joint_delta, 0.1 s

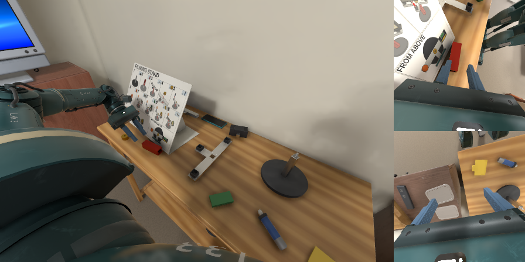R joints 92 61 -65 121 -75 112 -117, 358 -253 253, 0 0 -100, 0 100 0, 110. L joints 68 89 -92 62 -38 91 -120, 325 546 70, 7 -70 -71, -99 -11 2, 38. Torso joints 356. Base. Head 39 39. Camera 96 53 494, 60 48 -63, 62 -78 0

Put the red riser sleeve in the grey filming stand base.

R500500500501500501501500 L484471491450515499474500
